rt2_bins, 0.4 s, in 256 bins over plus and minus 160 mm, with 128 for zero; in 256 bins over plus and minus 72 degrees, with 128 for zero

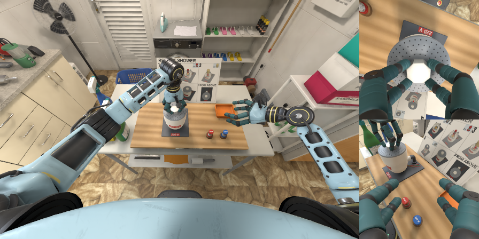R 471 -235 256, 50 67 -54, 80 -59 0, 66, tips 19 -41 131, 19 41 131, -19 41 131, -19 -41 131. L 522 32 211, 0 0 -100, -31 95 0, 26, tips 20 20 129, 19 -22 130, -19 -20 130, -19 18 129. Base. Head 1 56. Camera 126 -1 702, 56 1 -83, 2 -100 0

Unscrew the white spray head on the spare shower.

0 128 128 128 128 128 128 103 128 128 128 128 128 128 128 128 128 128 128 128 128 128 128 128 128 128 162 127 133 129 128 123 128 128 119 129 128 135 129 128 128 128 128 128
